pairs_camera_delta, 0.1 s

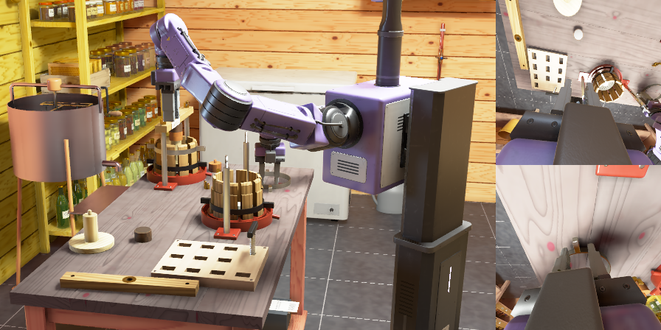R 69 47 2205, -1 91 41, -100 0 -3, 36. L -195 -127 1724, 0 96 28, 19 -28 94, 27. Base. Camera 712, 0 -96 -28

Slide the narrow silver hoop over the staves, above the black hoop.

R: position x=+2 y=+6 z=+0 rotation rx=+0.3 ry=+0.6 rz=-0.2 | L: position x=+0 y=+0 z=+0 | base forward=+0 left=+0 turn_left=+0.0
